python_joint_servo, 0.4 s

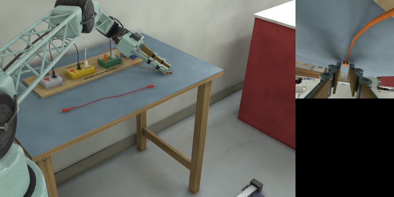R joints -42 86 34 -59 87 -57, 971 458 28, 41 -78 -47, 89 46 0, 23. Torso joints 221. Camera -51 -632 783, 55 65 -53, 77 -64 0
arm.servo_j([-0.732, 1.506, 0.594, -1.024, 1.521, -0.996])
arm.gripper.move(0.023)
torso.move(0.221)

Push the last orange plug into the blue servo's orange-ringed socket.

arm.servo_j([-0.732, 1.506, 0.599, -1.026, 1.513, -0.991])
